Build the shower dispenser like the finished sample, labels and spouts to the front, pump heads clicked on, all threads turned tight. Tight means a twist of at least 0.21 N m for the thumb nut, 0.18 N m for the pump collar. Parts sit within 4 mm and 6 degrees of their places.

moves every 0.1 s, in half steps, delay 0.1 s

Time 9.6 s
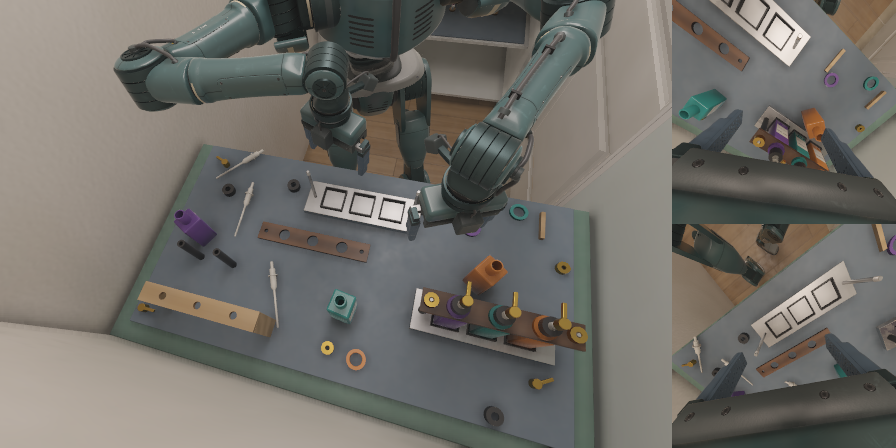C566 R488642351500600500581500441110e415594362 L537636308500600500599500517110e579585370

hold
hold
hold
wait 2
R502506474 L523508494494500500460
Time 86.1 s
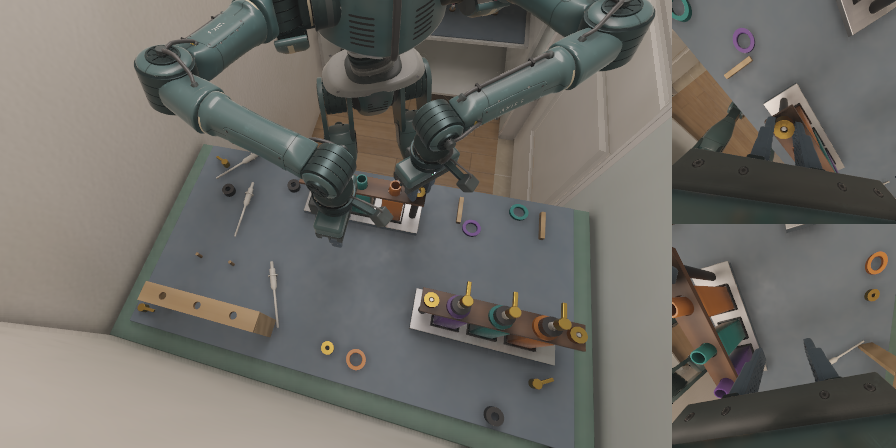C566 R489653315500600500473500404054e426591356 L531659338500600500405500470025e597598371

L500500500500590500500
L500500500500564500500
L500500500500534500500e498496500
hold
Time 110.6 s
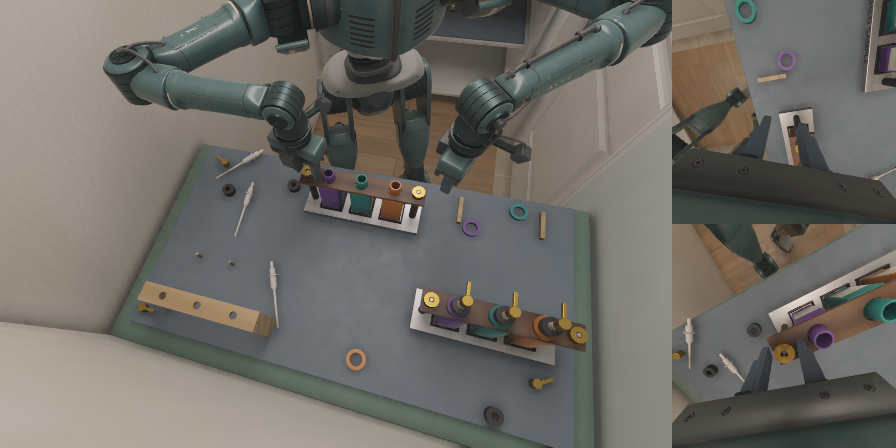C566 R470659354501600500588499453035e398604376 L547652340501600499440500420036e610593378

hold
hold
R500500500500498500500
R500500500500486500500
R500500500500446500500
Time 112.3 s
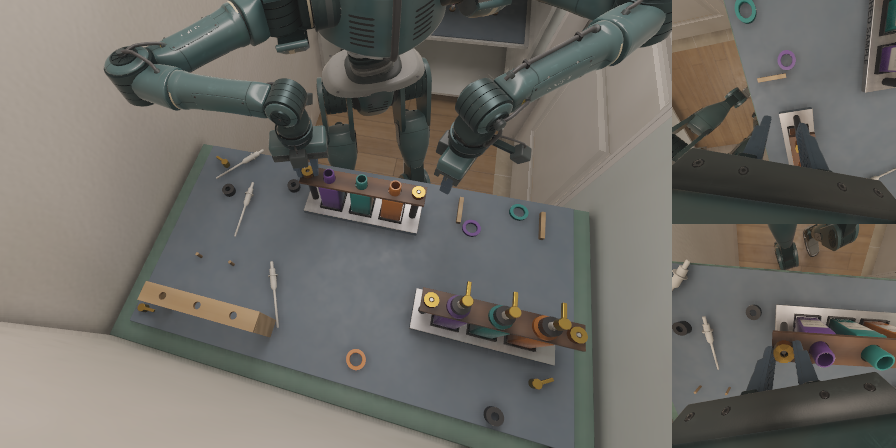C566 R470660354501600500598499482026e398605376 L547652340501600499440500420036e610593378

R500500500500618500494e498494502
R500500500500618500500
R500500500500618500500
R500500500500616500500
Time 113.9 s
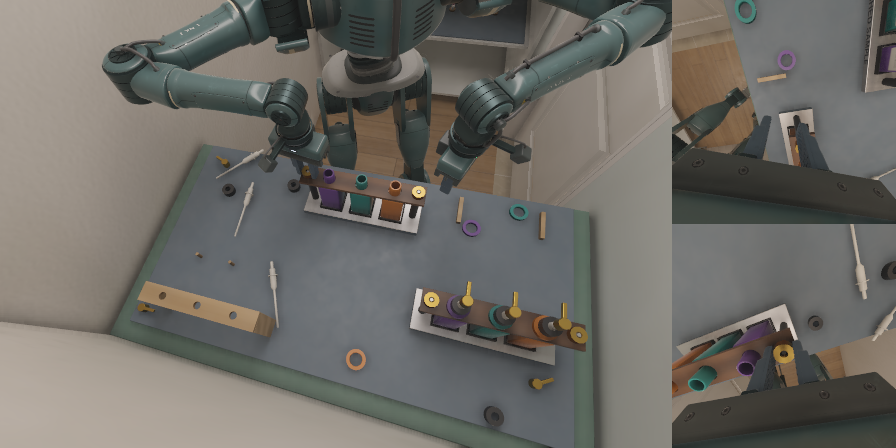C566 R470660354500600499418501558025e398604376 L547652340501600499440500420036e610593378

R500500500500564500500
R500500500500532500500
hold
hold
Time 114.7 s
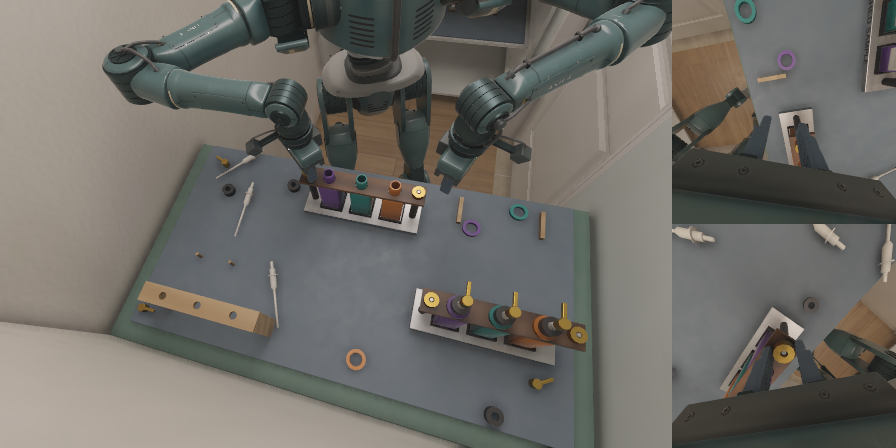C566 R469660354500600499439501579035e398603376 L547652340501600499440500420036e610593378

R500500500500386500500
R500500500500382500500e500498500
R500500500500384500500
R500500500500384500500
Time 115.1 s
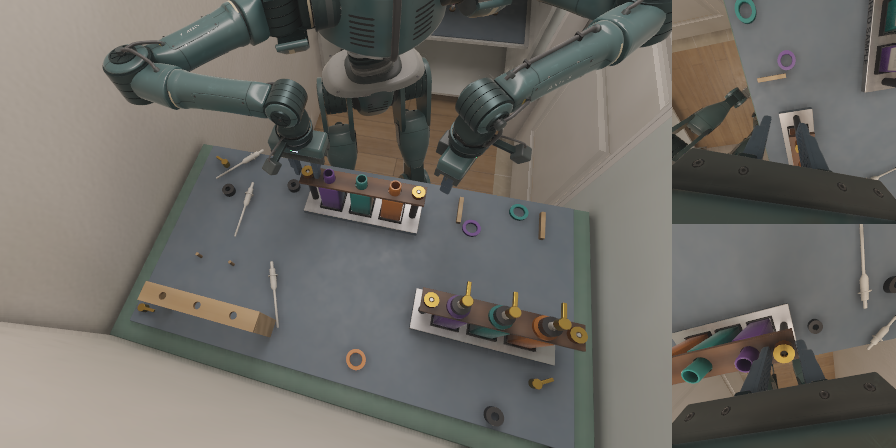C566 R470660354500600500400500505035e398603376 L547652340501600499440500420036e610593378

R500500500500384500500
R500500500500382500500e500496500
R500500500500384500500
R500500500500382500500
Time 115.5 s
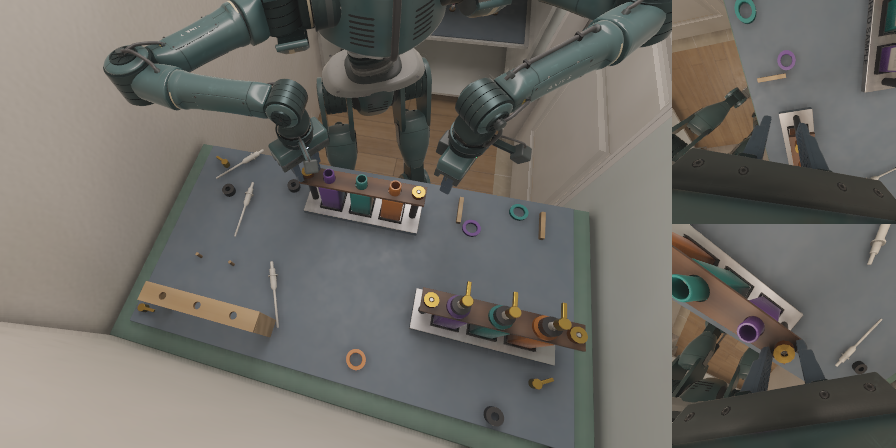C566 R470660354500600500433500426035e398604376 L547652340501600499440500420036e610593378

R500500500500384500500
R500500500500384498500
R500500500500382498500e500500502
R500500500500382500500
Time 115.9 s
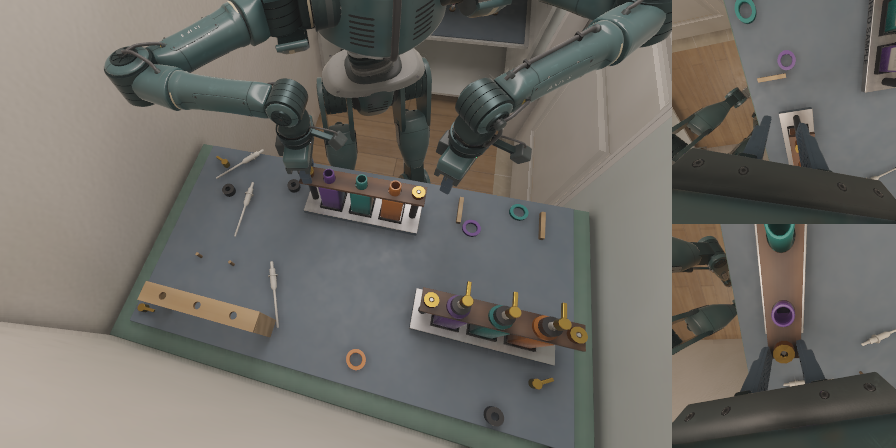C566 R470660354501600500515500401035e398605376 L547652340501600499440500420036e610593378

R500500500500382500500
R500500500500384500500e500498500
R500500500498384500500
R500500502500384500500
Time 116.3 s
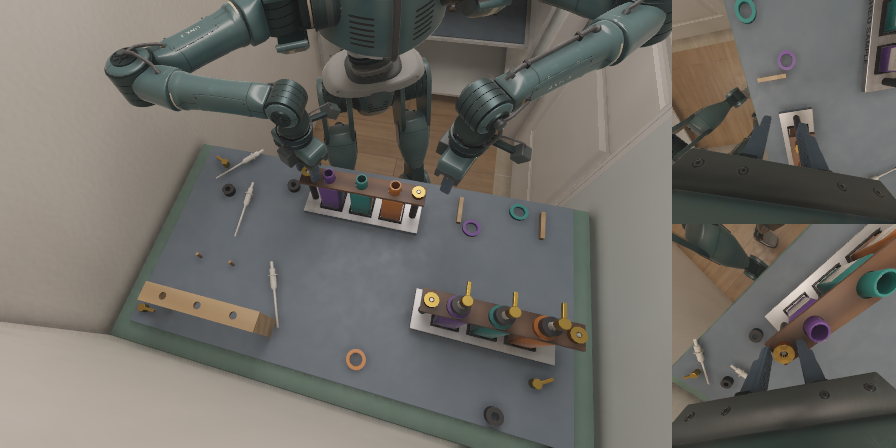C566 R470660353500600500587499450035e398605376 L547652340501600499440500420036e610593378

R500500500500382500500
R500500500500386500500e500498500
R500500500500408500500
R500500500500436500500
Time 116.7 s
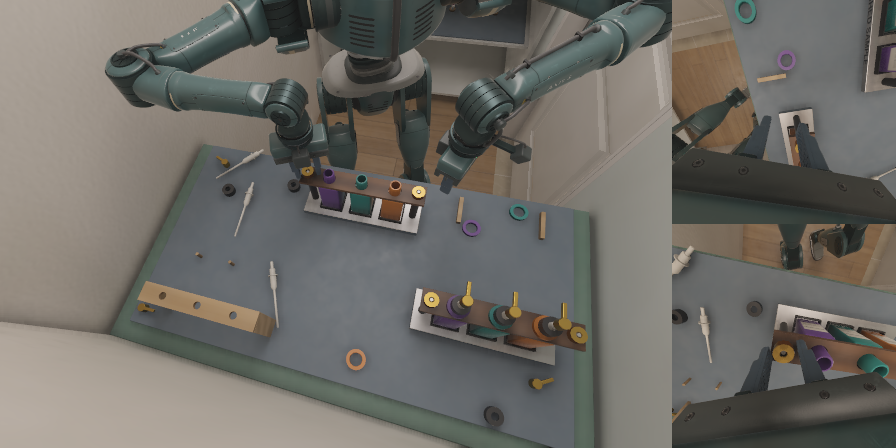C566 R470660354500600500594500533035e398605376 L547652340501600499440500420036e610593378

R500500500500470500500
R500500500500504500485
R500500500500552500500
R500500500500596500500
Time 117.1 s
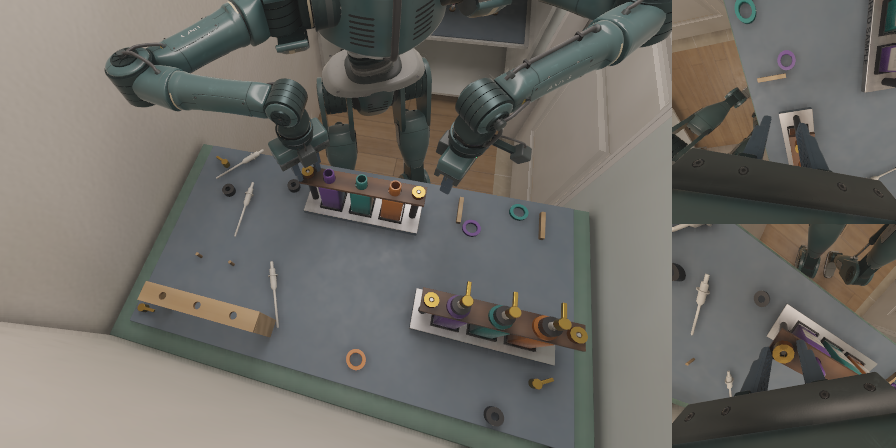C566 R470660354500600500590500544028e398605376 L547652340501600499440500420036e610593378

R500500500500614500500e498494502
R500500500500616500500
R500500500500618500493
R500500500500618500504
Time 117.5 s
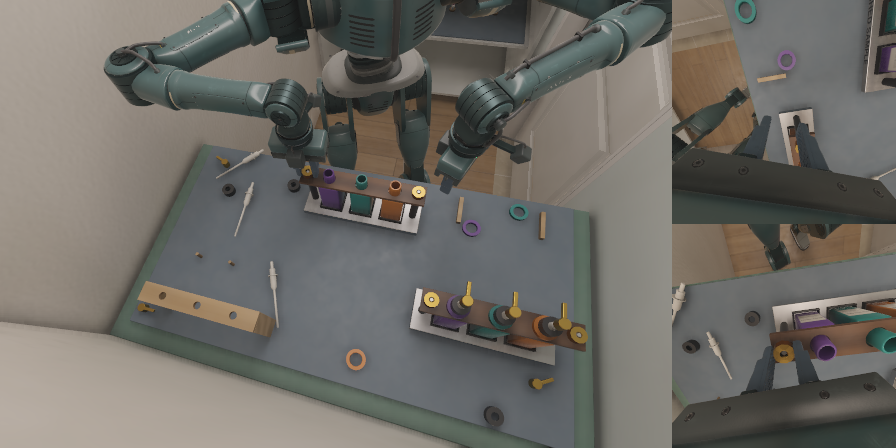C566 R470660354500600499592499461026e398605376 L547652340501600499440500420036e610593378

R500500500500616500500e500496500
R500500500500616500500
R500500500500618500500
R500500500500618500500
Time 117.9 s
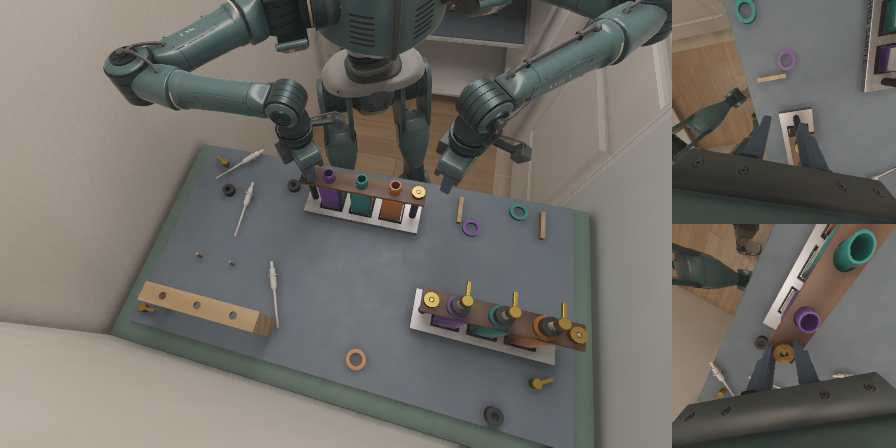C566 R470660354500600499527499404026e398605376 L547652340501600499440500420036e610593378

R500500500500616500500e498494502
R500500500500618500500
R500500500500618500500
R500500500500618500500
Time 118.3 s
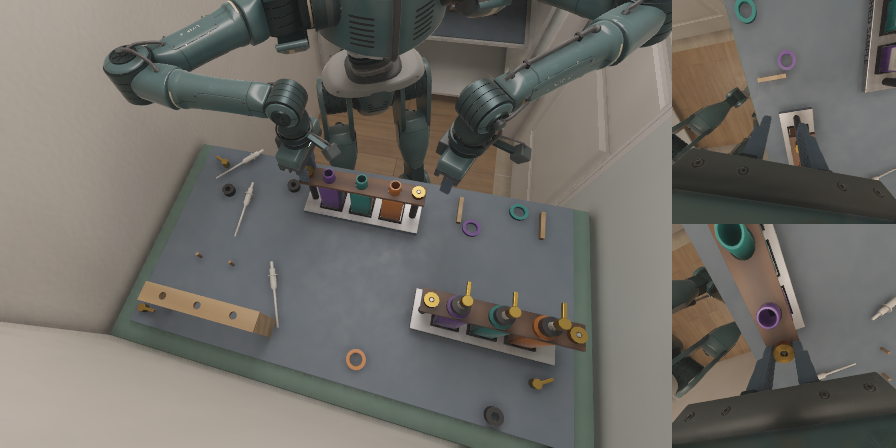C566 R470660354500600499442500419026e398604376 L547652340501600499440500420036e610593378

R500500500500618500500e500496500
R500500500500618500500
R500500500500616500500
R500500500500616500500
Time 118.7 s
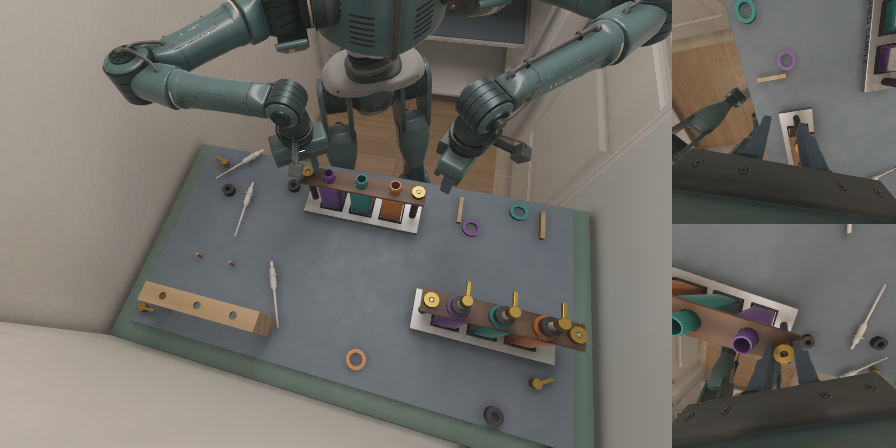C566 R470660354500600499400500495026e398604376 L547652340501600499440500420036e610593378

R500500500500616500500e498494502
R500500500500612500500
R500500500500592500500
R500500500500564500500
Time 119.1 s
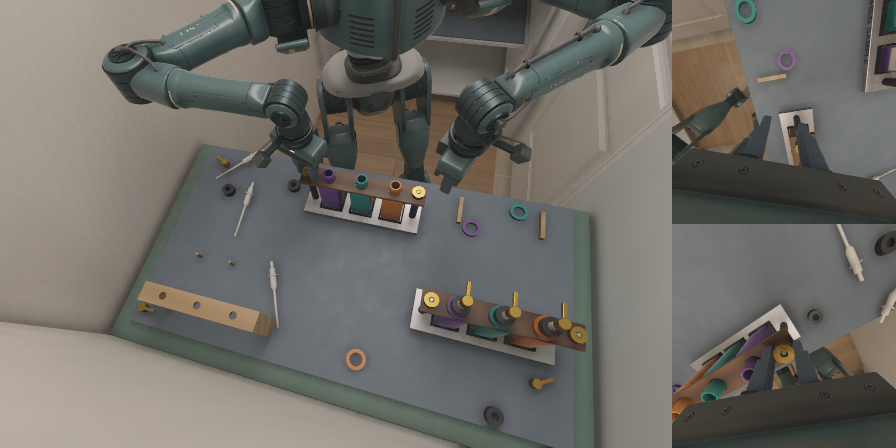C566 R470660354500600500430500571026e398604376 L547652340501600499440500420036e610593378

R500500500500534500500
hold
hold
R500500500500498500510
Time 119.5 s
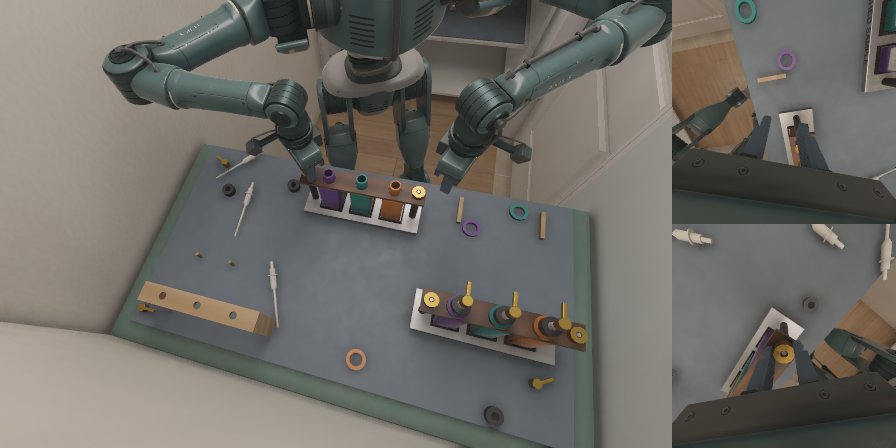C566 R469660354500600500447500585026e398604376 L547652340501600499440500420036e610593378

R500500500500486500509
R500500500500446500500
R500500500500404500500e500498500
R500500500500388500500
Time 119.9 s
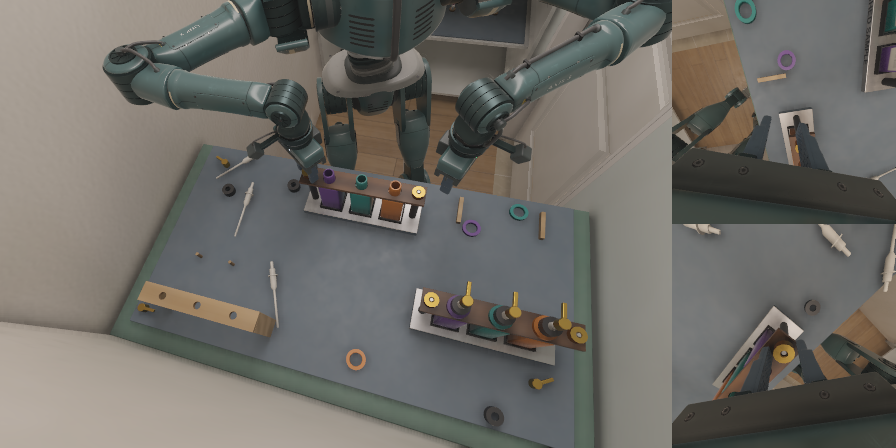C566 R470660354500600500425500567035e398604376 L547652340501600499440500420036e610593378

R502500500500382500500
R500500502500382500500e498498502
R500500500500382500500
R500500500500382500500
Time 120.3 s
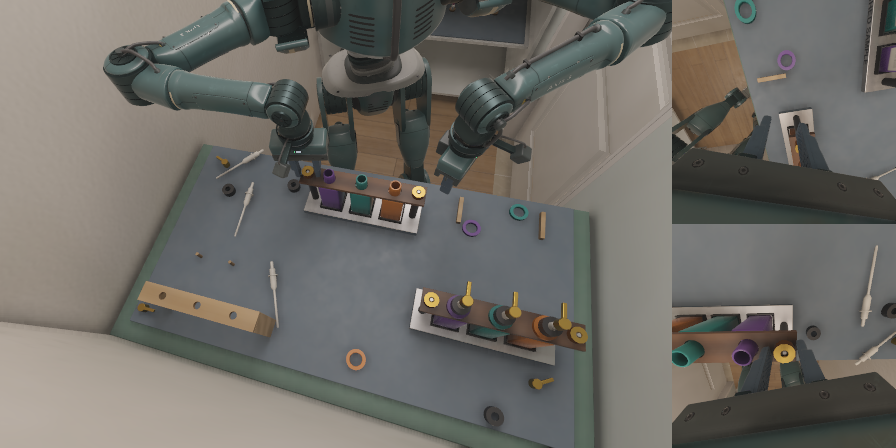C566 R470660354500600500401500483035e398604376 L547652340501600499440500420036e610593378

R500500500500384500500
R500500500500384500500e498496502
R500500500500382500500
R500498500500384500500
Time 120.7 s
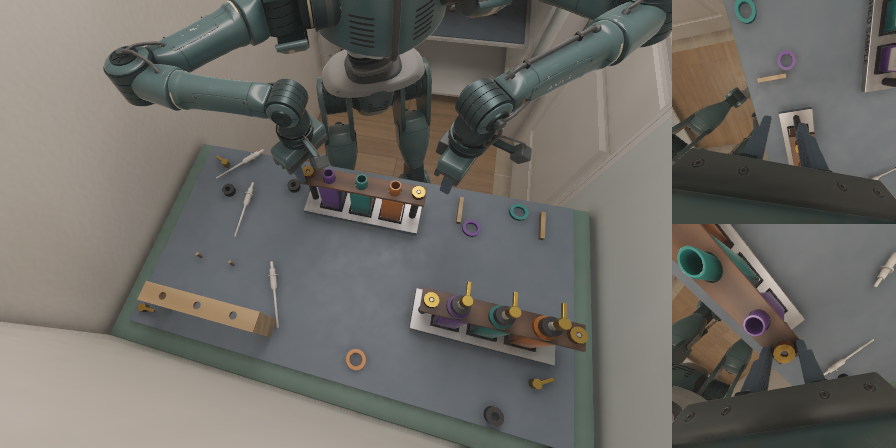C566 R470660354500600499451500413035e398604376 L547652340501600499440500420036e610593378

R500500500500384500500
R500500500500384500500
R500500500500382500500e500500500
R500500500500382500500
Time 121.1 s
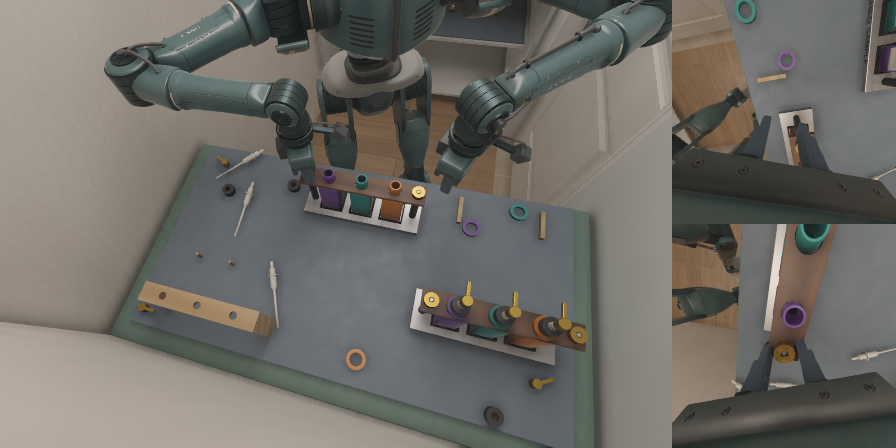C566 R470660354500600499537499407035e398605376 L547652340501600499440500420036e610593378

R500500500500382500500
R500500500500382500500e498498502
R500500500500382500500
R500500500500384500500
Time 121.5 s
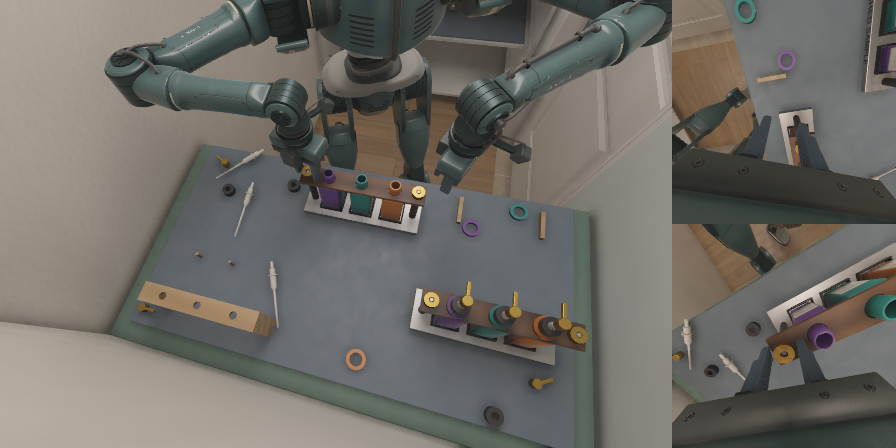C566 R470660354501600499596499471035e398605376 L547652340501600499440500420036e610593378

R500500500500386500500
R500500500500410500500e500498500
R500500500500438500500
R500500500500470500500
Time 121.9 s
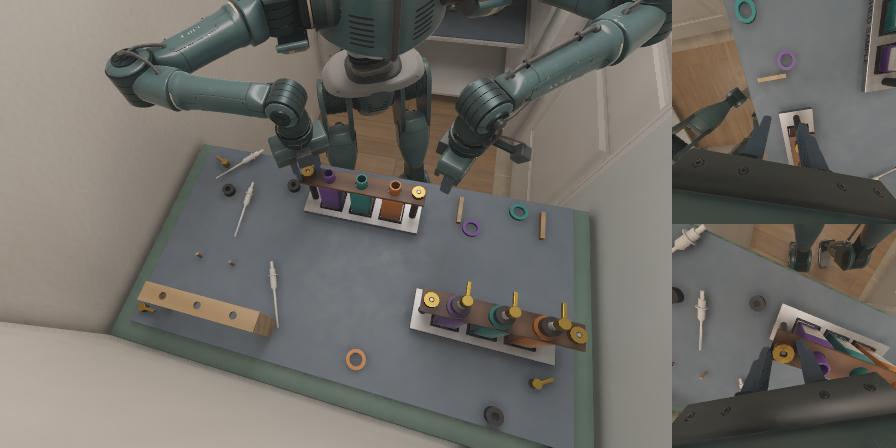C566 R470660354501600500590499544035e398605376 L547652340501600499440500420036e610593378

R500500500500502502486
R500500500500552500500
R500500500500596500500
R500500500500614500500e498494502
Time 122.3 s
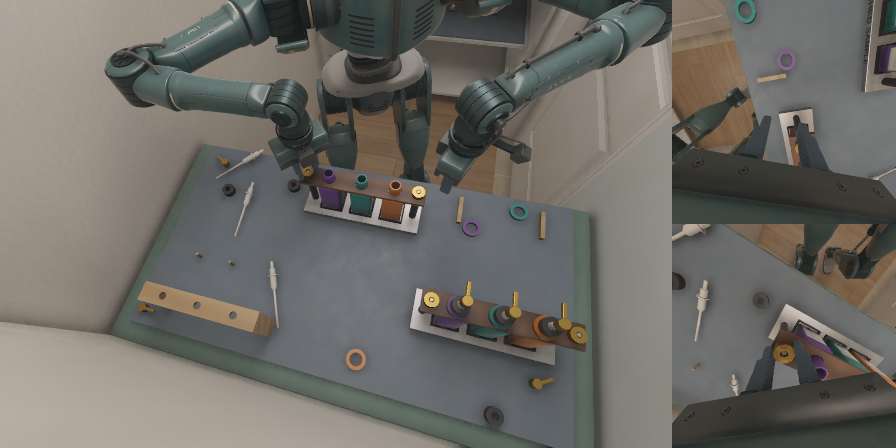C566 R469660354501600499597500526027e398605376 L547652340501600499440500420036e610593378

R500500500500616500500
R500500500500618500492
R500500500500618500500
R500500500500618500500
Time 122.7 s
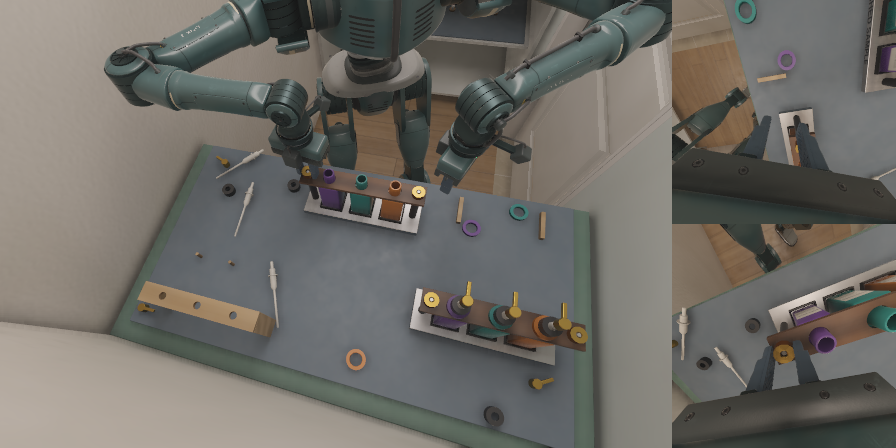C566 R470660354500600499581499442026e398605376 L547652340501600499440500420036e610593378

R500500500500618500500e500496500
R500500500500618500500
R500500500500616500500
R500500500500616500500e498494502
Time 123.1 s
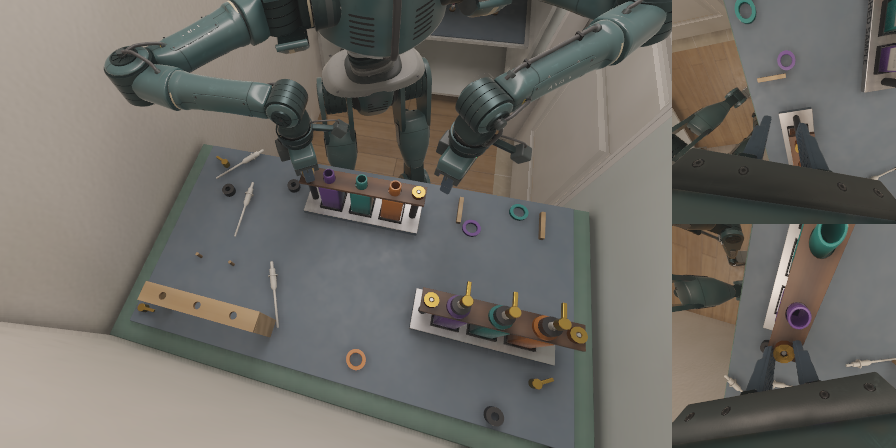C566 R470660354500600500505500400026e398605376 L547652340501600499440500420036e610593378

R500500500500618500500
R500500500500618500500
R500500500500616500500
R500500502500616500500
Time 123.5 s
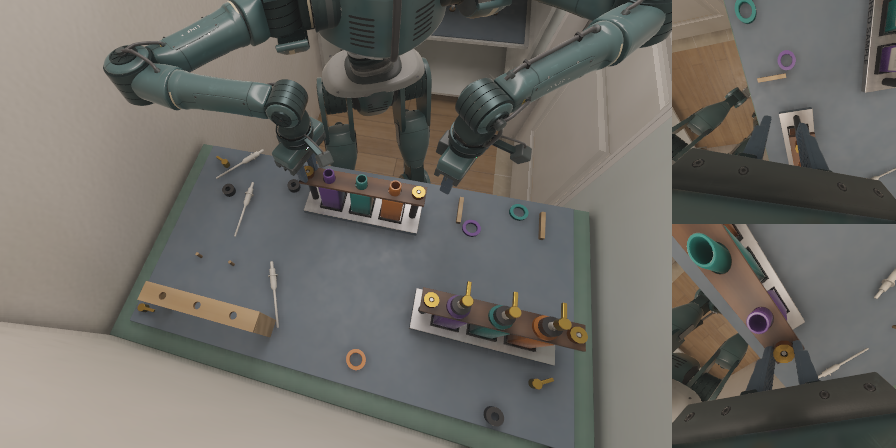C566 R470660354500600500426500433026e398604376 L547652340501600499440500420036e610593378

R500500502500618500500e498494502
R500500502500618500500
R500500502500618500500
R500500502500618500500
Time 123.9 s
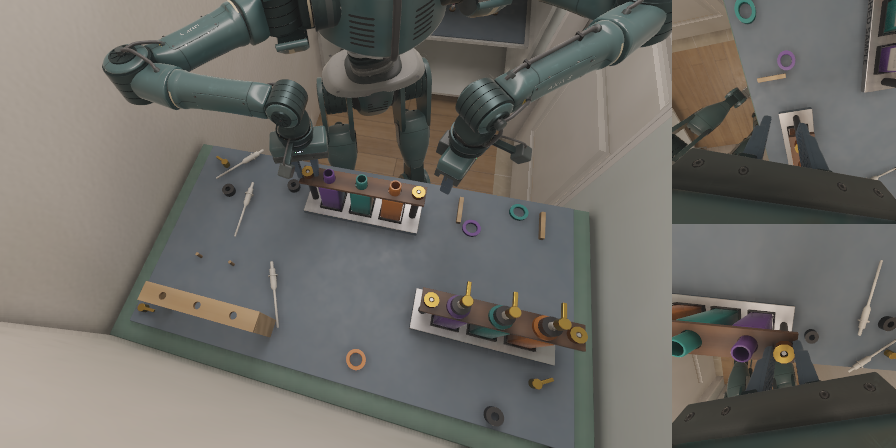C566 R470660354500600499401500517026e398604376 L547652340501600499440500420036e610593378

R500500502500612500500e498496502
R500500502500590500500
R502500500500564500500
R502500500500534498500
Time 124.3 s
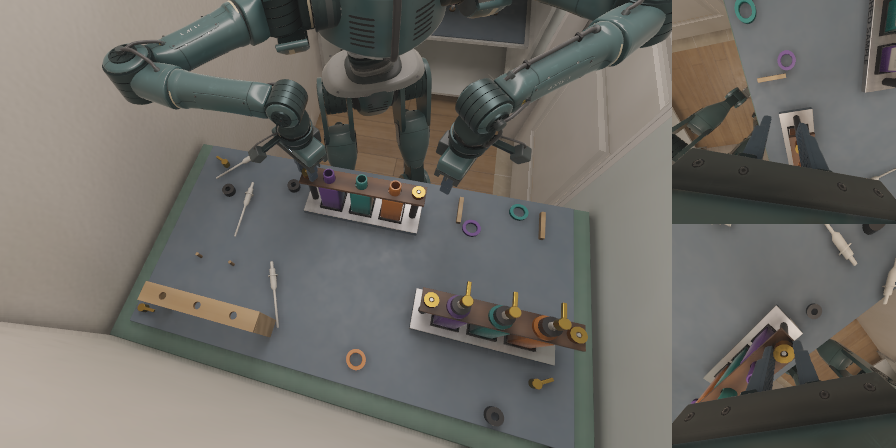C566 R469660354500600499439500580026e398604376 L547652340501600499440500420036e610593378

hold
R500500502500502500500
hold
hold
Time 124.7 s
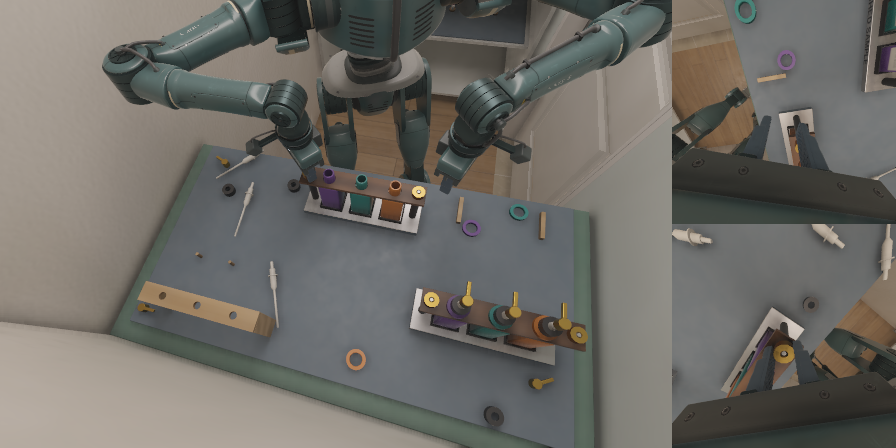C566 R469660354500600499448501585026e398604376 L547652340501600499440500420036e610593378

R502500500500496500510
R502500500500484500509
R500500500500446500500
R498500500500404500500e498500502
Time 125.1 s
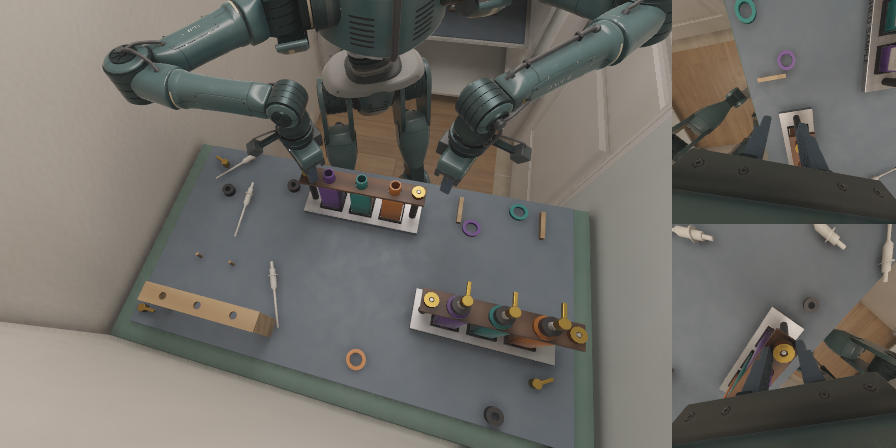C566 R470660354500600500439500579035e398604376 L547652340501600499440500420036e610593378

R500500500500386500500
R500500500500384500500
R500500500500382500500e498496502
R500500500500382500500
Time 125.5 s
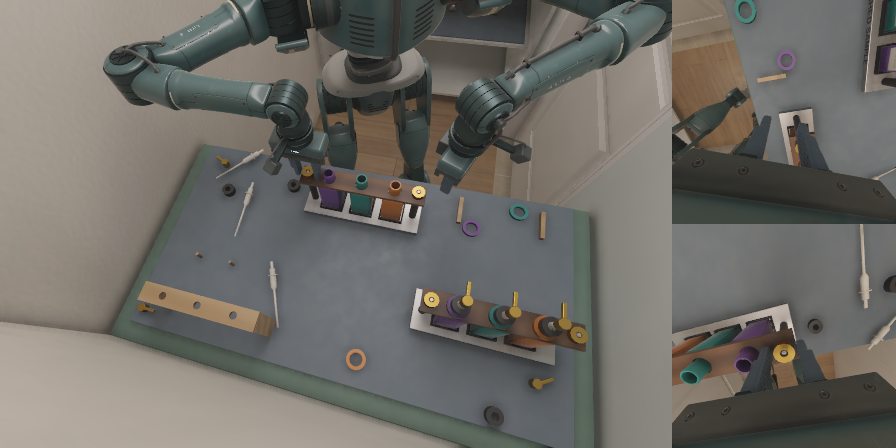C566 R470660354500600500400500506035e398604376 L547652340501600499440500420036e610593378

R500500500500384500500
R500500500500382500500
R500500500500382500500
R500500500500382500500e500500500
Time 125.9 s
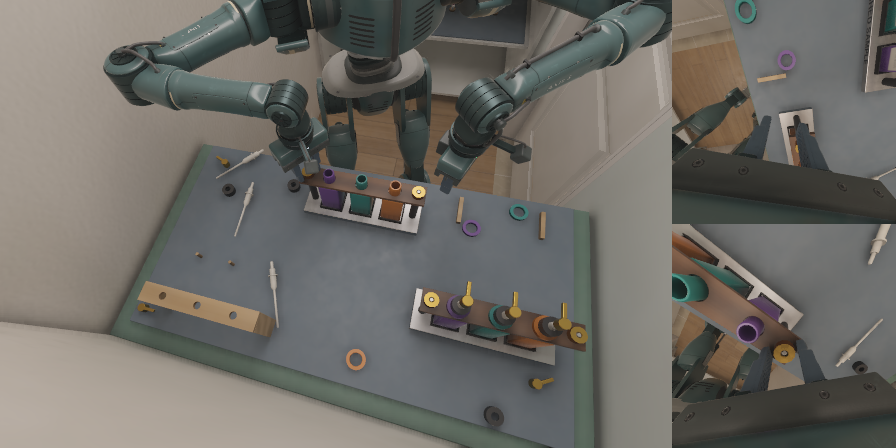C566 R470660354500600500433500426035e398605376 L547652340501600499440500420036e610593378

R500500500500384500500
R500500500500384500500
R500500500500384500500e498498502
R500500500500382500500
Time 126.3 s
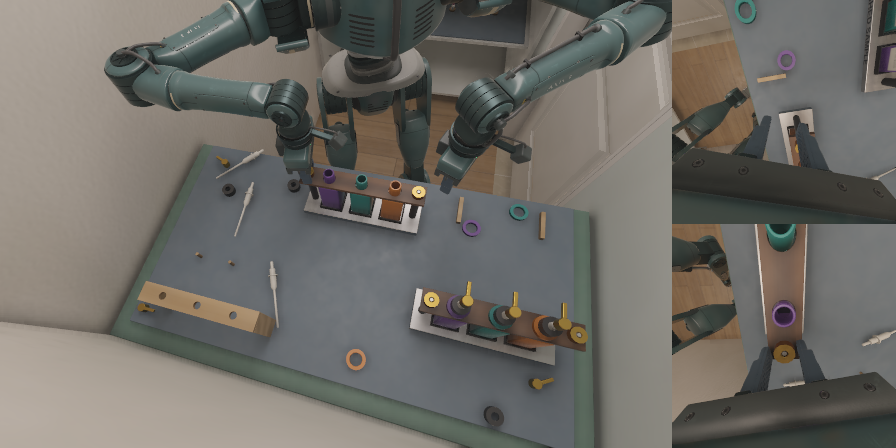C566 R470660354500600499516499401035e398605376 L547652340501600499440500420036e610593378

R500500500500382500500
R500500500500382500500
R500500500500382500500e500498500
R500500500500384500500
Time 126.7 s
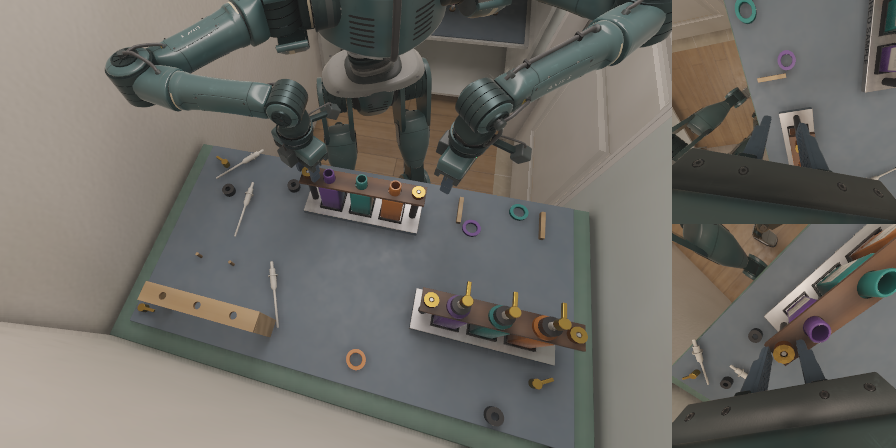C566 R470660354500600499587499450035e398605376 L547652340501600499440500420036e610593378

R500500500500382500500
R500500500500388500500
R500500500500408500500e498496502
R500500500500436500500
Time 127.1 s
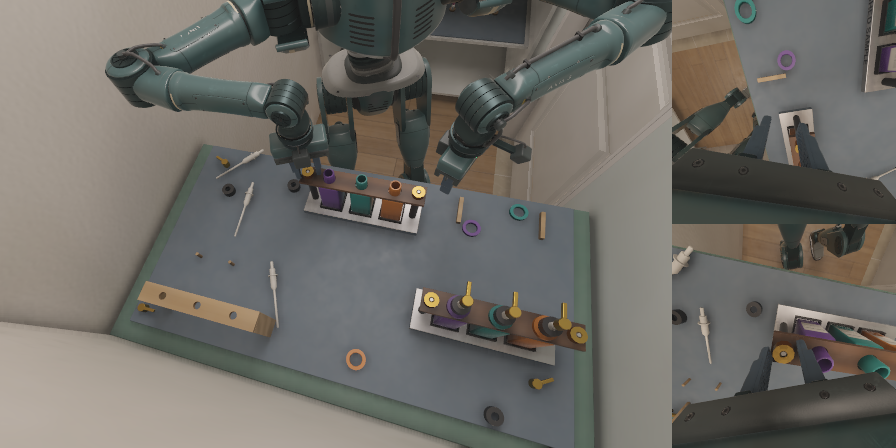C566 R470660354501600500595499533035e398605376 L547652340501600499440500420036e610593378

R500500500500470500500
R500500500500502500485
R500500500500552500500
R500500500500596500500
